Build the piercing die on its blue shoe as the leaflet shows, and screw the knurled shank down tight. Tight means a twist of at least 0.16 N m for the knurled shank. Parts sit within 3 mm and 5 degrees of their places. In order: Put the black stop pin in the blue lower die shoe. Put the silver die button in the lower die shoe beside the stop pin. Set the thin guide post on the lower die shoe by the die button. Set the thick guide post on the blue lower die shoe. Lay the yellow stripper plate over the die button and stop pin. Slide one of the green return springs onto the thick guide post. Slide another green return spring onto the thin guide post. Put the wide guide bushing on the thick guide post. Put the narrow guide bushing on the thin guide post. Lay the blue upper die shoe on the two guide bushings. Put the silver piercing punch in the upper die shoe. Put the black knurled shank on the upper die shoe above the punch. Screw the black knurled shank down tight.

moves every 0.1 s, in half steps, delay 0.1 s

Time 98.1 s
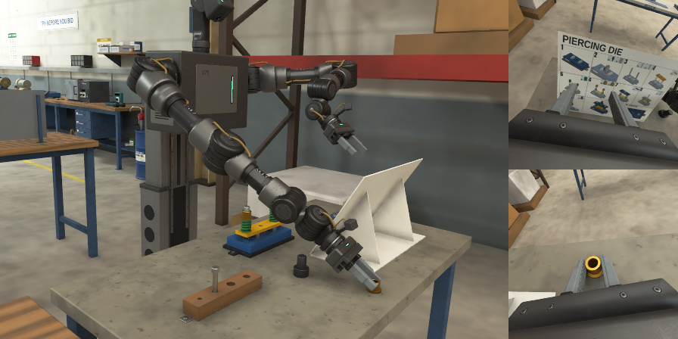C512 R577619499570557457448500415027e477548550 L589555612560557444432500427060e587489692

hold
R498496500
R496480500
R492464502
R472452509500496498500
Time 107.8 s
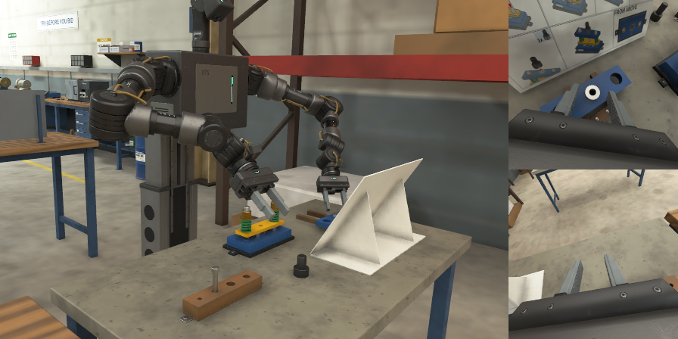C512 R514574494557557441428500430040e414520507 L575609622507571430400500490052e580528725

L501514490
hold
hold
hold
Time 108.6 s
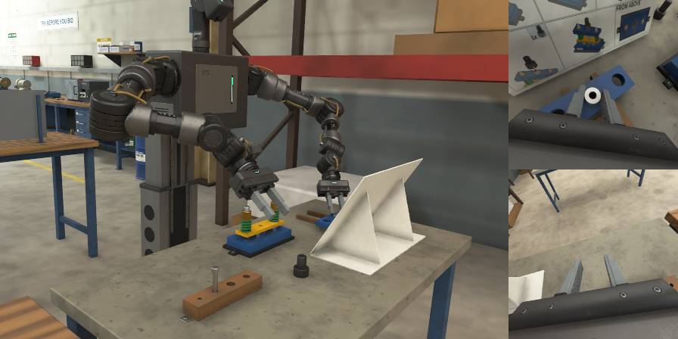C512 R514574494557557441428500430040e414520507 L575612620507571430400500490029e580529722

L500490500
L498472498
L492440492
L479410483
L465390476
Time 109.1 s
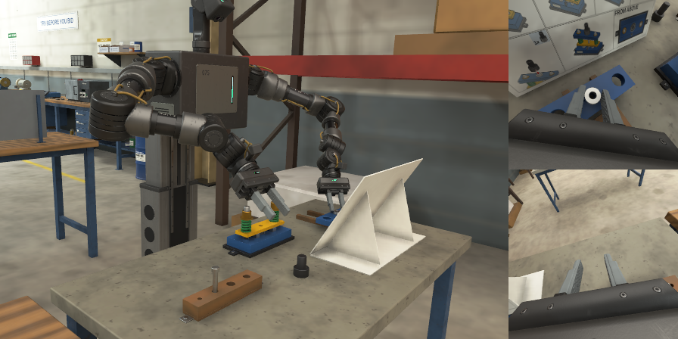C512 R514574494557558441428500430040e414520507 L575610620507571430400500490029e581527723

L454384468
L444392463e520446461
L438408455
L427426448
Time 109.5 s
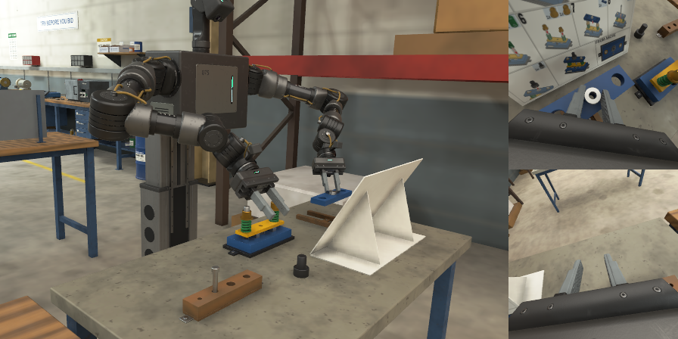C512 R514574494557557441428500430040e414520507 L567588614507571430401500490029e584518720

L415442438
L404456433
L398472429e498478354
L396482427e486480343
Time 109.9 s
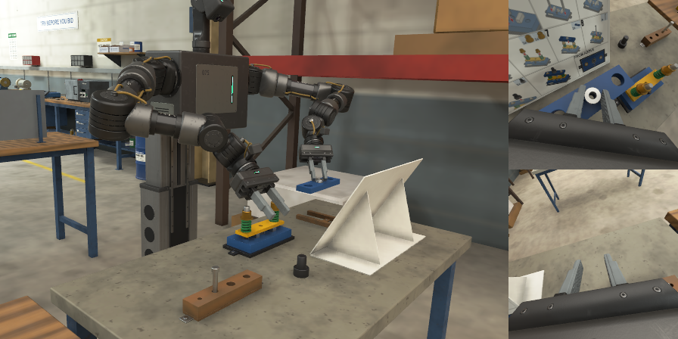C512 R514574494557557441428500430040e414520507 L555578605507571430401500490029e587512702

L392492425e471478331
L394494427e455478332
L392496427e439474331
L392496427e425474336
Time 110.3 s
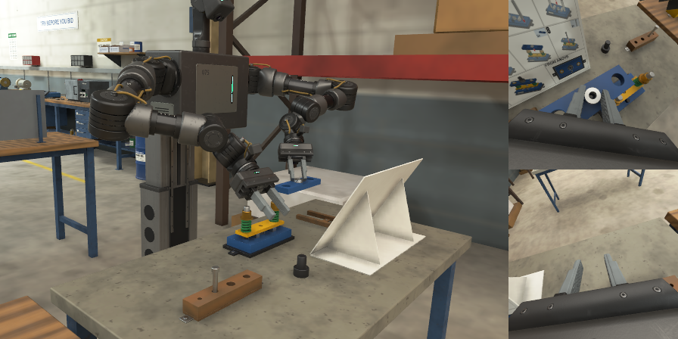C512 R514574494557557441428500430040e414520507 L533575590507571430401500490029e582509671

L392494427e412476346
L402500433e415484370
L417512444e423504404
L446524465e449518445
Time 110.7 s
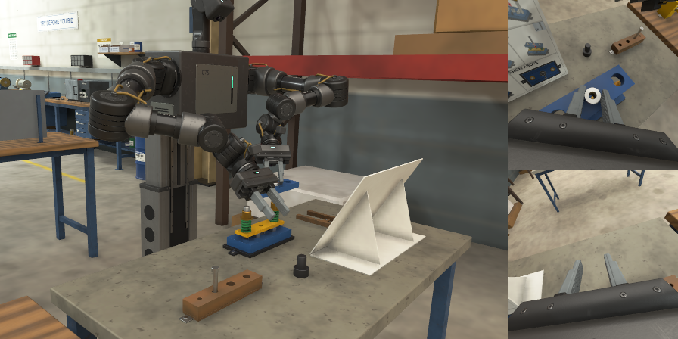C512 R514574494557558441428500430040e414520507 L513575576507571430400500490029e567505642

L471528483e475528477
L492522496e496526498
L500512502e504514504
hold
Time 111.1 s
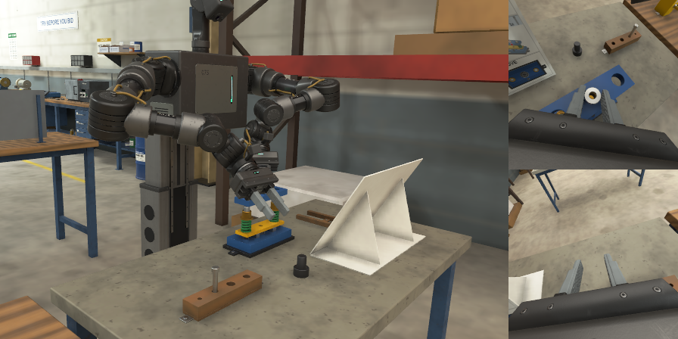C512 R514574494557557441428500430040e414520507 L506580571507571430400500490029e560509635

L500498502
hold
hold
L500498502
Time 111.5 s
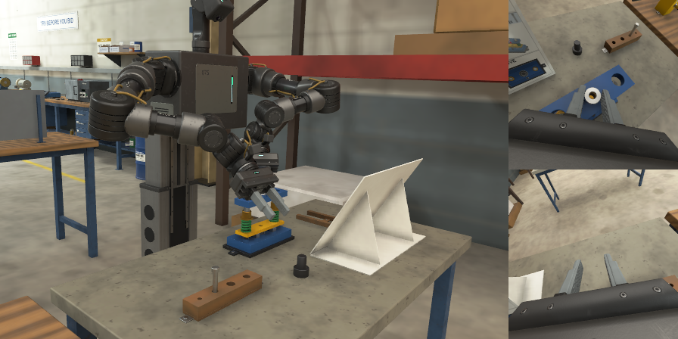C512 R514574494557557441428500430040e414520507 L506581571507571430400500490029e560509635

hold
hold
hold
L498500502498502500500
L500502502496504500500
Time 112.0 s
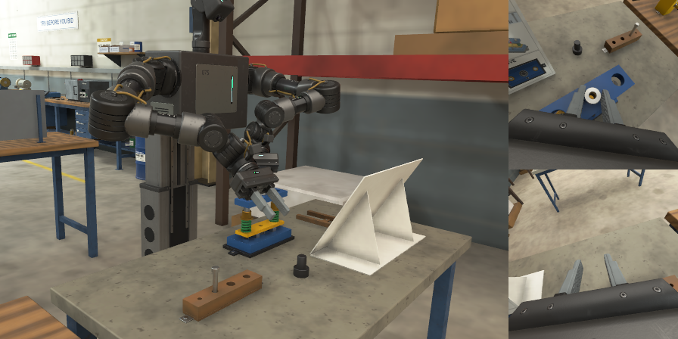C512 R514574494557557441428500430040e414520507 L506581571507571430400500490029e560510635

L500506502
R500500502 L500508502
L498510502
L498510502
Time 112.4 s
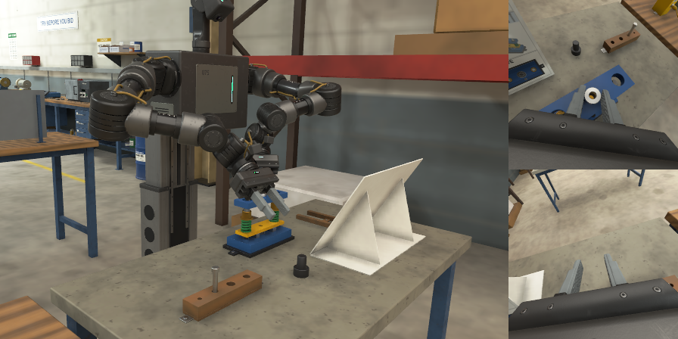C512 R514574494557557441428500430040e414520507 L506582571506570428400500492029e562512637

L500510500
L502510502
L500510502
L500510502
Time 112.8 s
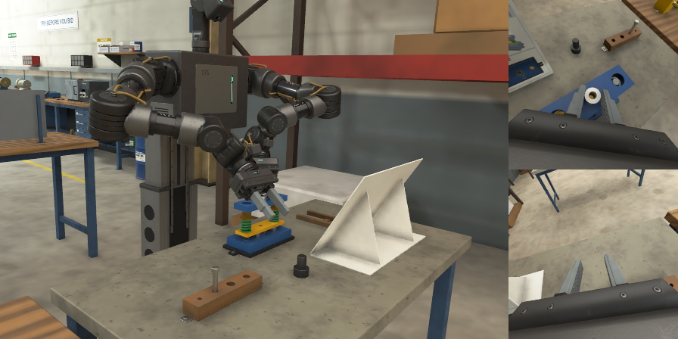C512 R514574494557557441428500430040e414520507 L506585571506570429400500492029e562514638

L498510502
L500510500
L500510502
L500510502
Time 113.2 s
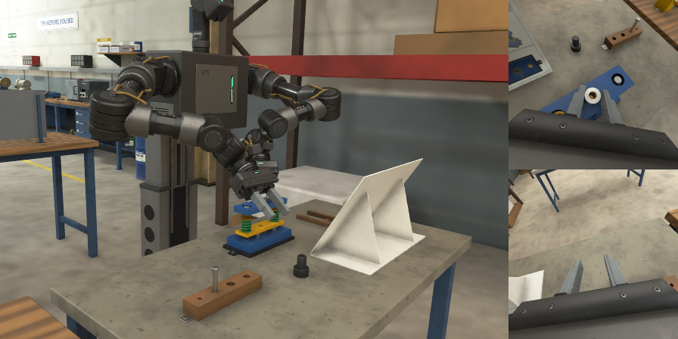C512 R514574494557557441428500430040e414520507 L506587571506570429400500492029e562517639

L500510502
L500512502
L500512502
L498510502
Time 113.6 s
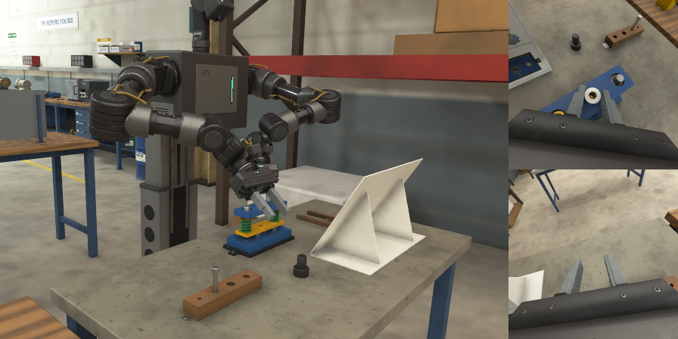C512 R514574494557557441428500430040e414520507 L506589571506570429400500492029e562519640

hold
hold
hold
L500498500500500500500
hold
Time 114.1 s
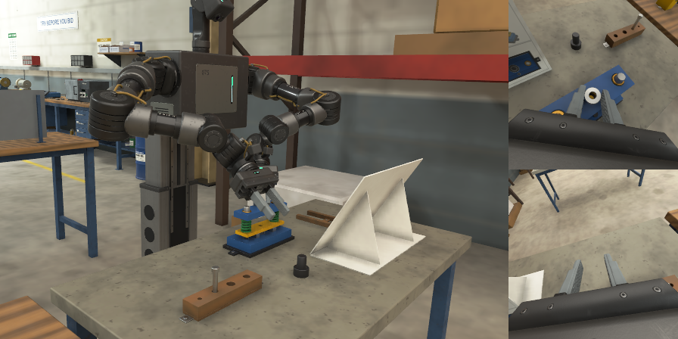C512 R514574494557557441428500430040e414520507 L506590571506569428400500492029e562520640

hold
hold
L500498502
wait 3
L500498500500500500513
L500500500
hold
hold
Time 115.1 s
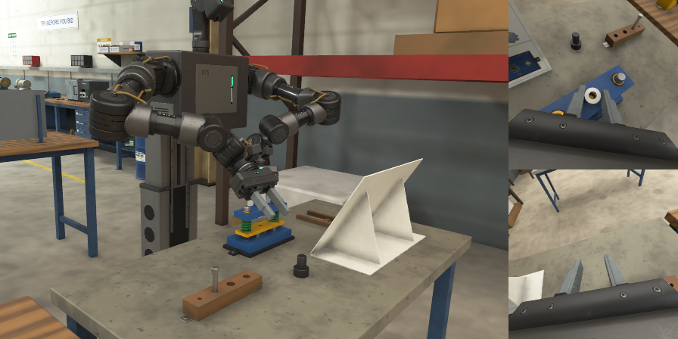C512 R514574494557557441428500430040e414520507 L506590571506569428400500492035e562520640

hold
R490502497 L500490506
R474508493 L499476512
R445516485502498502500 L511462521500498500500
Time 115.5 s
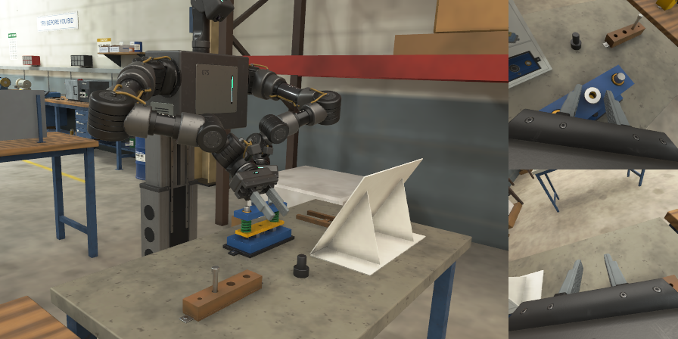C512 R513574493557558441428500430040e413520507 L506590571506569428400500492042e562519640

R417524478 L530456531500496500500
R398530471502496502500 L562462539498488498500
R388536470502494502500 L594474545494478498500
R390538468502492502500 L617486548490470499500e554488575
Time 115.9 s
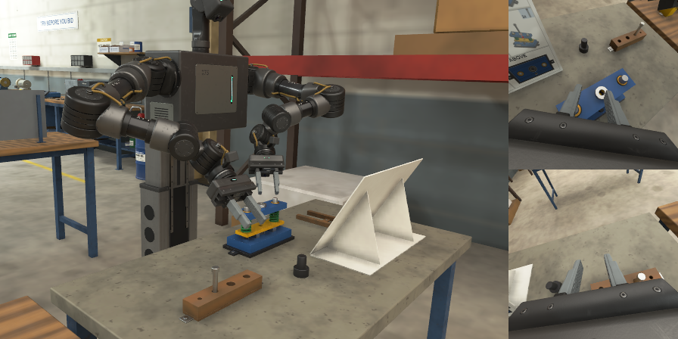C512 R500579490557559442429500430040e399519508 L511583576508569428401500489042e566514643

R394542465502492502500 L629494549490464499500e552496581
R412546464 L627496548490462497500e546502578
R432552461 L629498547490460497500e542506584
R460548470500498500500 L625498548490464495500e541502592
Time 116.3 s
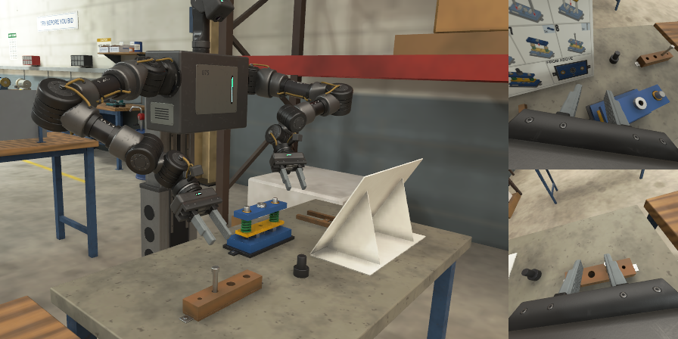C512 R479587483559561446432500426040e380516512 L537581586527564428406500465042e576512658

R485538477 L625498548490466495500e539498598
R499522488 L610498542492474494500
R504512496 L588498534494482496500
L553496521498492498500
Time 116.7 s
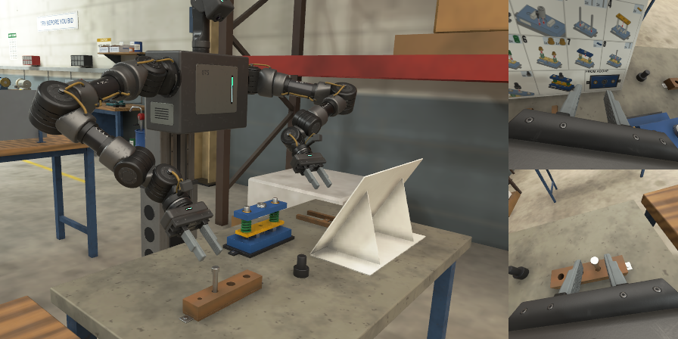C512 R476594479559561447433500426040e379518513 L559580595543558431415500447042e583512675

R500500498 L522496509
hold
hold
hold
